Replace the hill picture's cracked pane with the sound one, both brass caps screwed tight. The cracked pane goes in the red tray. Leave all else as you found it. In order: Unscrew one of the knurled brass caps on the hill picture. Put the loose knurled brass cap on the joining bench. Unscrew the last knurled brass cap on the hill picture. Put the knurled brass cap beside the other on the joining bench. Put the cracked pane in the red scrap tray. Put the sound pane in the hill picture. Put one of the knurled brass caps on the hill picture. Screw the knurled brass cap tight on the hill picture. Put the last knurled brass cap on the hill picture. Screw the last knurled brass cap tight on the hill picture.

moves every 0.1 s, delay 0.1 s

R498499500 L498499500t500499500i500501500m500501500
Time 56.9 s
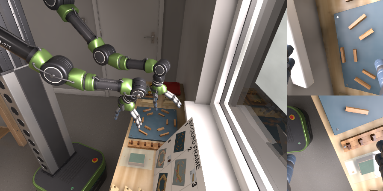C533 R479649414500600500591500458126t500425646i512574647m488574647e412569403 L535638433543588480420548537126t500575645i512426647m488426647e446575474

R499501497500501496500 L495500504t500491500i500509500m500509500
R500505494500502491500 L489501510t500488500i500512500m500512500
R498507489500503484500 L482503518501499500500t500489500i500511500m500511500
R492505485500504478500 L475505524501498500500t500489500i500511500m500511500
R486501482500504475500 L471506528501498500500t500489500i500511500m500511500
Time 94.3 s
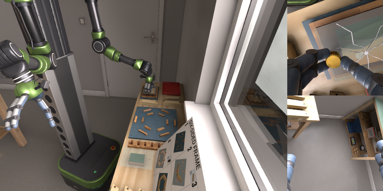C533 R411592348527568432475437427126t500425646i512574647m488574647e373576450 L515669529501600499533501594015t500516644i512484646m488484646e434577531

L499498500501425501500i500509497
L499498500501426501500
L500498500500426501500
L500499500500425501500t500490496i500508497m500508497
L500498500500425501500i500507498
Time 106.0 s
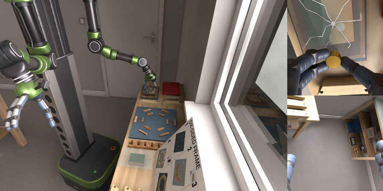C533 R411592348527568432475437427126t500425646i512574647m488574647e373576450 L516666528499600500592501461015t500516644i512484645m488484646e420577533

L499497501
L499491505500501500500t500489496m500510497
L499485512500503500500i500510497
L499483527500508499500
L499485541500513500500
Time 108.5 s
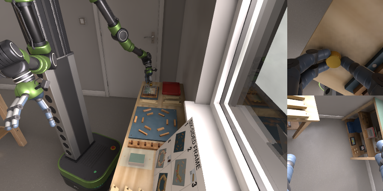C533 R411592348527568432475437427126t500425646i512574647m488574647e373576450 L516679584500600500535500407015t500516644i512484645m488485646e459566561

Lt500496499i500503499m500503499
L499499500500501500500t500500499i500499500m500500499
Lt500501500i500498500m500498500
Lt500503500i500497500m500497500
L499495500t500504500i500497500m500496500
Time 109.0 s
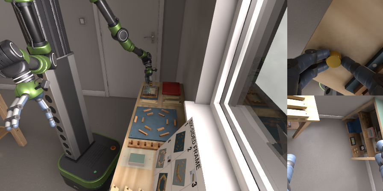C533 R411592348527568432475437427126t500425646i512574647m488574647e373576450 L516679584499600500535500406018t500518644i512482646m488483646e459566561

L499488500t500510500i500491500m500490500
L498480499500505500500t500510500i500490500m500489500
L498474498500513500500t500508501i500492501
L499471496500524500500
L499470493500535500500
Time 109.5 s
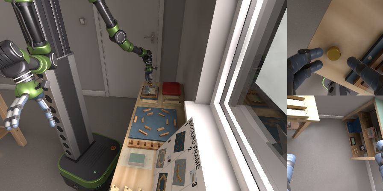C533 R411592348527568432475437427126t500425646i512574647m488574647e373576450 L516673584500600500527500404040t500529645i512472646m488472646e455568558

L501471490500543500500t500501500
L501474485500548500500
L502479482500550501500
L502484478499551501500
L503489476499551501500
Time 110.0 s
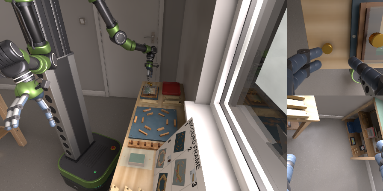C533 R411592348527568432475437427126t500425646i512574647m488574647e373576450 L517662578500600501459501409042t500530645i512471647m488471646e457569554

L503493474499551501500
L503497472500551501500
L502499471500551500500
L502502471500548500500
L502505472500544500500
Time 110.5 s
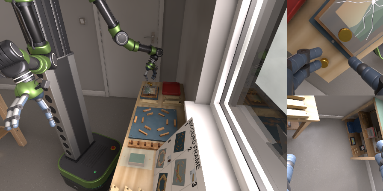C533 R411592348527568432475437427126t500425646i512574647m488574647e373576450 L518661568500600500412501452042t500530645i512471647m488471646e460568549

L502509476500536501500
L502512483500526501500
L501515490500516500500
L500517495
L499514498
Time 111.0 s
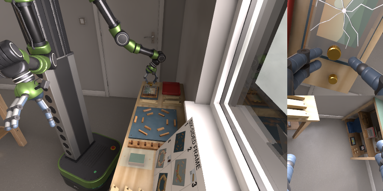C533 R411592348527568432475437427126t500425646i512574647m488574647e373576450 L519665560500600500400500492042t500530645i512471647m488471646e463568544

L499508500
L499503500
L499501500500500500500
hold
L499499500
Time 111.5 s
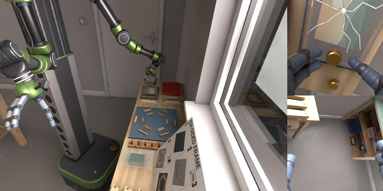C533 R411592348527568432475437427126t500425646i512574647m488574647e373576450 L519668560500600500400500494042t500530645i512471647m488471646e466566544

Lt500495500i500505500m500504500
Lt500488500i500512500m500511500
Li500512500
Lt500489500i500511500m500511500
Lt500495500i500506500m500504500
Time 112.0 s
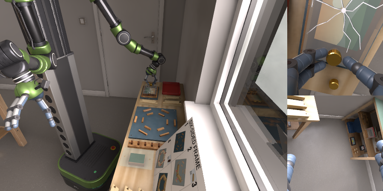C533 R411592348527568432475437427126t500425646i512574647m488574647e373576450 L519668560500600500400500494022t500520645i512481647m488480646e466566544

Lt500499500i500500499m500504500
Lt500493497i500507497m500504498
Lt500481491i500517493m500513495
L499499500500498500500t500471485i500525490m500521491
L500499499500488500500t500479490i500520492m500515494
L501499499500475500500t500480491m500513495
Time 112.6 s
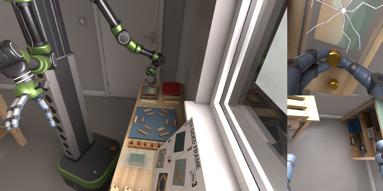C533 R411592348527568432475437427126t500425646i512574647m488574647e373576450 L519669560500600500400500490014t500515644i512483646m488486645e466566544

L501499499500460500500t500481491i500519493
L501499499500447500500t500480490
L501499499500440499500t500477488i500522491m500516493
L501499499500436499500t500474487i500523490m500518493
L501499500499435499500t500473486i500524490m500519492
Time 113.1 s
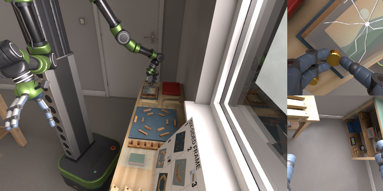C533 R411592348527568432475437427126t500425646i512574647m488574647e373576450 L519669560500600501430501429014t500516644i512484646m488486645e462568547

L502498500499434500500i500524489m500518492
L502499500499434500500
L502499500500434499500i500523490
L502499501500434499500
L502499501500434499500
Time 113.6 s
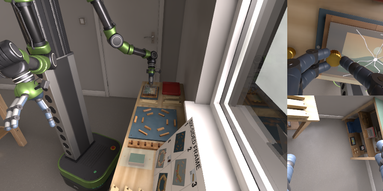C533 R411592348527568432475437427126t500425646i512574647m488574647e373576450 L520669559499600501513501401013t500516644i512484646m488486645e448573545

L502499502500434499500
L501499502500434499500t500474487m500517493
L501499502500434498500
L501499502501435498500
L500499502501439498500
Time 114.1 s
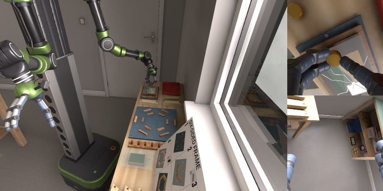C533 R411592347527568432475437427126t500425646i512574647m488574647e373576450 L520669560498600500587502451014t500516644i512484646m488486645e434577538

L500499502501444499500
L500499502501456498500
L500499502501473498500
hold
hold
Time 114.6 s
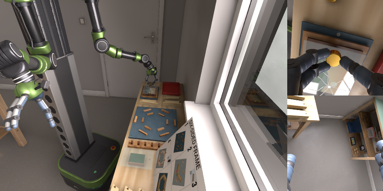C533 R411592348527568432475437427126t500425646i512574647m488574647e373576450 L520668560499600500600501504014t500515644i512484646m488486645e428577535

Lt500475487i500522490
hold
Lt500481492i500517494m500513495
Lt500493497i500506498m500505498
L500499502500501500500t500501500i500499500m500499500
L499499502500502500500t500502500i500498500m500498500
L499499501500506500500t500503500i500498500m500497500
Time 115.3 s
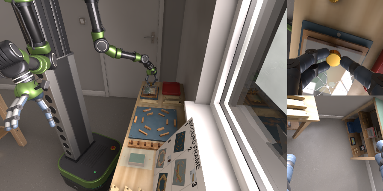C533 R411592348527568432475437427126t500425646i512574647m488574647e373576450 L520668560500600500600500505017t500517644i512481647m488484646e428577535

L499499501500519500500t500504500i500497500m500497500
L499499500500534500500t500508500i500494499m500492500
L499498500500549499500t500507501
L500497499500561499500i500496500
L500497499499568499500
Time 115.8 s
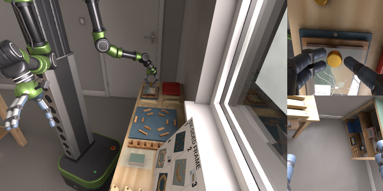C533 R411592348527568432475437427126t500425646i512574647m488574647e373576450 L520668560499600500597501474030t500524645i512477646m488477646e430577536

L501497499499573499500
L500498500498574499500m500500501
L499498500498575500500
L498499500499575500500
L498499500499575501500
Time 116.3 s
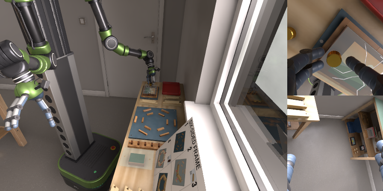C533 R411592348527568432475437427126t500425646i512574647m488574647e373576450 L520668560500600501531501405034t500526645i512475647m488475647e444574543

L497498500499574501500
L497498500500574502500
L497498500500575502500
L497498500500575502500
L498498501500575501500
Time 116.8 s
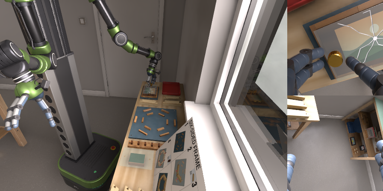C533 R411592348527568432475437427126t500425646i512574647m488574647e373576450 L520668560501600500434501425034t500526645i512475647m488475647e461568547

L498498501501575501500
L498499501501575501500
L498499501501575501500
L498499501501575501500
L499499501501574500500
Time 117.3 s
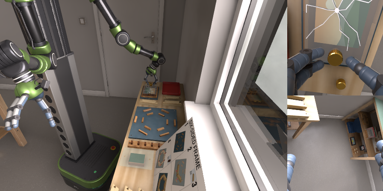C533 R411592348527568432475437427126t500425646i512574647m488574647e373576450 L520668560501600499402501520034t500526645i512475647m488475647e464568542

L499499501501574500500
L499499501501575500500
L500499500502575499500
L500499500501575499500
L500499500501575499500
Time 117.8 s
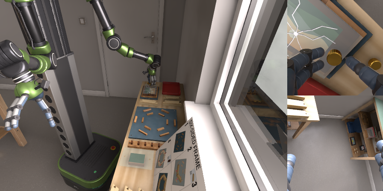C533 R411592348527568432475437427126t500425646i512574647m488574647e373576450 L520668561499600499468501595034t500526645i512475647m488475647e449574536

L500499500501575498500
L500500500501571498500
L500500500500564498500
L500500500500557498500
L501500501500545497500
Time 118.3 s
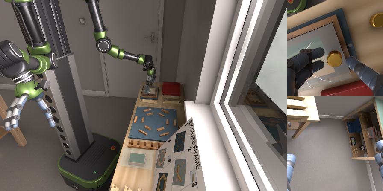C533 R411592348527568432475437427126t500425646i512574647m488574647e373576450 L520668560498600499563502577034t500526645i512475647m488475647e432577535

L501499501500528497500
hold
L500499501500505499500
hold
hold
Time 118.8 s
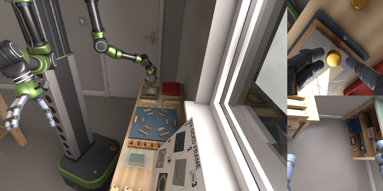C533 R411592348527568432475437427126t500425646i512574647m488574647e373576450 L520668560500600500589500546034t500526645i512475647m488475647e428577534

hold
Lt500497500i500504500m500504500
Lt500495500i500506500m500506500
hold
Lt500495500i500506500m500506500
Lt500495500i500505500m500505500
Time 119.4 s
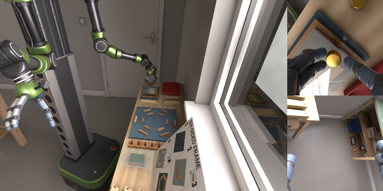C533 R411592348527568432475437427126t500425646i512574647m488574647e373576450 L520668560500600500589500546026t500522645i512479647m488479647e428577534

Lt500492498i500506498m500507498
Lt500484493i500514495m500514495
Lt500481491i500516493m500516493
L500499500500498500500t500488495i500510496m500510496
L499499500500486500500t500491497i500509497m500508497
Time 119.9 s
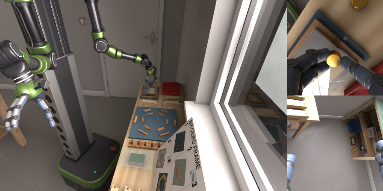C533 R411592348527568432475437427126t500425646i512574647m488574647e373576450 L520669560500600500589501546015t500516644i512483646m488484646e428577534

L499499500500471500500t500490496i500510497m500509497
L499499501500458500500t500489495i500511496m500510496
L499499501501446500500
L499499502501436499500i500510496
L499499502502430499500t500487495i500511496m500511496
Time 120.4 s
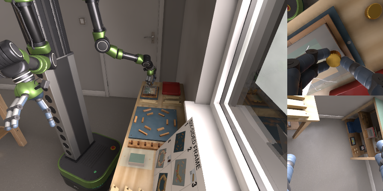C533 R411592348527568432475437427126t500425646i512574647m488574647e373576450 L520669560499600498557502582015t500517644i512484646m488485646e434577535

L499498502502427500500t500484493i500513495m500513495
L499498501502425501500t500483493i500514495
L499498501501425501500
L499498500501425501500t500484493
L499498500500425501500
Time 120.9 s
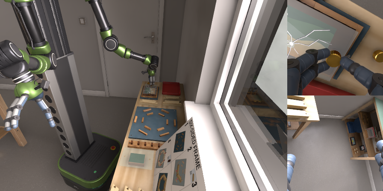C533 R411592348527568432475437427126t500425646i512574647m488574647e373576450 L520669560501600500460501592015t500516644i512484646m488485646e452573537

L499498500500425501500
L499498500499425501500
L499498499499425501500
L500498499499425501500
L500498499499425501500
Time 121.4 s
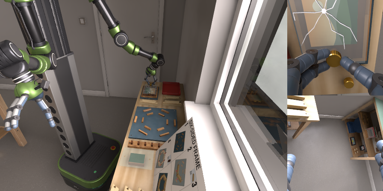C533 R411592348527568432475437427126t500425646i512574647m488574647e373576450 L519669560501600501401501511015t500516644i512484646m488485646e465567543

L500498500499425501500
L500498500498425500500
L501499499498425500500
L501499499499425499500
L501499500499425499500
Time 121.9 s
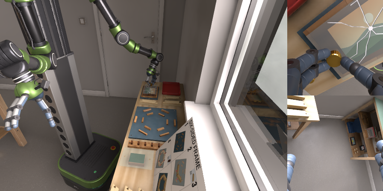C533 R411592348527568432475437427126t500425646i512574647m488574647e373576450 L519669560499600501440501420015t500517644i512484646m488485646e459569547

L501499500499425499500
L501499500499424499500
L501499500499424498500
L501499501499424498500
L501499501500424498500
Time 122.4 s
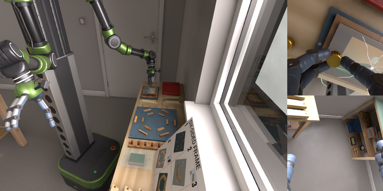C533 R411592348527568432475437427126t500425646i512574647m488574647e373576450 L520669560498600501530502404014t500517644i512484646m488485646e445574544

L501499501500425498500
L500499501500432498500
L500499502500440498500
L500499502501447498500
L500499501501462497500
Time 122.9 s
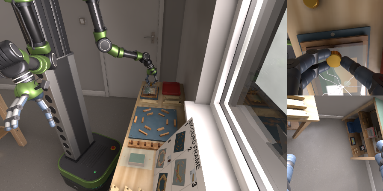C533 R411592348527568432475437427126t500425646i512574647m488574647e373576450 L520669560497600499598502479014t500517644i512485646m488485646e430577536

hold
hold
hold
hold
hold
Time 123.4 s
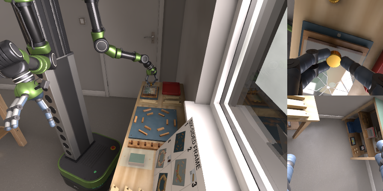C533 R411592348527568432475437427126t500425646i512574647m488574647e373576450 L520668560500600500600500505014t500516644i512484646m488485646e428577535

Lt500491497i500507498m500507498
L500499501500501500500t500499500i500501500m500501500
L500499501500502500500t500501500i500499500m500499500
L500499501500505500500t500503500i500498500m500498500
L499499500500519500500t500504500i500497500m500497500
L499499500500534500500t500506500i500494499m500493499
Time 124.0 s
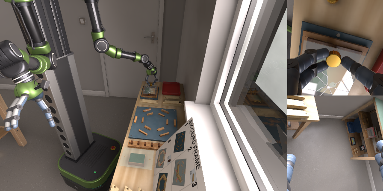C533 R411592348527568432475437427126t500425646i512574647m488574647e373576450 L520668560500600500600500501020t500519644i512481646m488482647e428577535

L499498500499549500500t500505501i500494500m500492500
L500497499499560499500t500504501m500494500
L500497499499568499500t500503501
L501497499499573499500
L500498499499574499500
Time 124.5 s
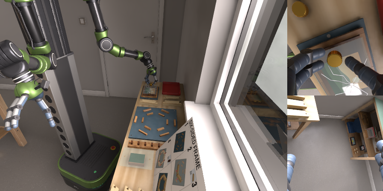C533 R411592348527568432475437427126t500425646i512574647m488574647e373576450 L520668560499600501567501426033t500525645i512476646m488475646e437576540

L499498499498575500500
L498499499498575501500
L497498500499575501500
L497498500499574501500
L497498500500574501500
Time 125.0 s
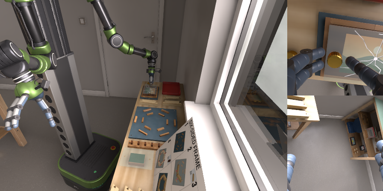C533 R411592348527568432475437427126t500425646i512574647m488574647e373576450 L520668560501600501480501402033t500526645i512476646m488475646e451572546

L497498500500575502500
L497499500500575502500
L497499501501575502500
L498499501501575501500
L498498501501575501500
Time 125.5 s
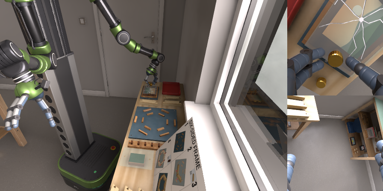C533 R411592348527568432475437427126t500425646i512574647m488574647e373576450 L520668560501600500405501468033t500526645i512476646m488475646e465567546

L498499501501575501500
L498499501501574501500
L499499501501574500500
L499499501501575500500
L499499501502575500500
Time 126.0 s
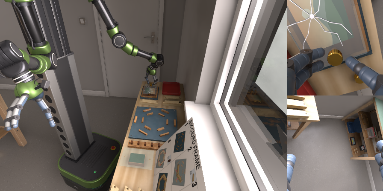C533 R411592348527568432475437427126t500425646i512574647m488574647e373576450 L520668560500600499425501566033t500526645i512476646m488475646e459570539

L499499500502575499500
L500499500501575499500
L500499500501575499500
L500499500501575499500
L500500500501571498500
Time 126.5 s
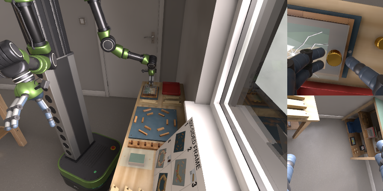C533 R411592348527568432475437427126t500425646i512574647m488574647e373576450 L520668560498600499530502595033t500526645i512476646m488475646e437576535

L500500500500564498500
L500500500500557498500
L501500501500545497500
L501499501500528497500
hold
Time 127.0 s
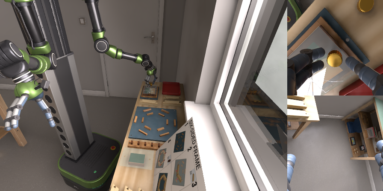C533 R411592348527568432475437427126t500425646i512574647m488574647e373576450 L520668560499600500587501550033t500526645i512476646m488475646e428577534

L500499501500505499500
hold
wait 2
Lt500497500i500503500m500503500
Lt500496500i500504500m500504500
Lt500496500i500504500m500504500
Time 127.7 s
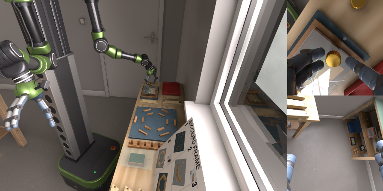C533 R411592348527568432475437427126t500425646i512574647m488574647e373576450 L520668560500600500589500546031t500525645i512476646m488476646e428577534

Lt500496500i500504500m500504500
Lt500496500i500504500m500504500
Lt500496500i500504500m500504500
Lt500499500i500501500m500501500
Lt500494498i500505499m500504499
Lt500486494i500511496m500510496
